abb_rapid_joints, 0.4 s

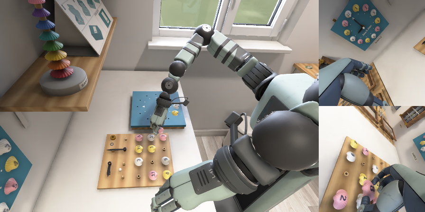R joints 123 52 46 114 29 -6 -80, 485 -172 83, 1 0 -100, 61 80 1, 17, tips 14 18 91, 14 59 92, 5 37 57, -8 35 51. L joints 151 32 56 97 67 -18 -28, 527 194 334, 0 0 -100, -100 0 0, 81, tips 13 10 103, 18 -89 104, 3 -89 105, -11 -90 102. Torso joints 672. Base. Camera 615 303 672, -19 -72 -67, -98 19 7
T_ROB_R: MoveAbsJ [123.2,51.8,45.9,113.8,29.2,-6.3,-80.3], vmax, fine, tool0;
T_ROB_R: g_MoveTo 17.4;
T_ROB_R: Set_thumb [13.6,17.8,90.8];
T_ROB_R: Set_index [14.0,58.8,91.7];
T_ROB_R: Set_middle [5.2,36.8,57.0];
T_ROB_R: Set_ring [-8.3,34.9,50.6];
T_ROB_L: MoveAbsJ [151.2,32.4,55.9,96.5,67.3,-17.8,-28.4], vmax, fine, tool0;
T_ROB_L: g_MoveTo 80.6;
T_ROB_L: Set_thumb [12.6,10.3,103.3];
T_ROB_L: Set_index [17.7,-89.0,104.3];
T_ROB_L: Set_middle [3.4,-89.5,105.3];
T_ROB_L: Set_ring [-10.6,-90.1,102.1];
Set_torso [671.8];
Set_base [0.0,0.0,0.0];

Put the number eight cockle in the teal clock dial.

T_ROB_R: MoveAbsJ [135.2,71.5,37.7,121.7,38.5,-8.4,-91.3], vmax, fine, tool0;
T_ROB_R: g_MoveTo 2.7;
T_ROB_R: Set_thumb [13.4,20.9,89.6];
T_ROB_R: Set_index [14.4,53.8,90.1];
T_ROB_R: Set_middle [5.1,36.8,57.5];
T_ROB_R: Set_ring [-8.3,34.9,50.5];
T_ROB_L: MoveAbsJ [151.2,32.3,55.9,96.4,67.3,-17.8,-28.5], vmax, fine, tool0;
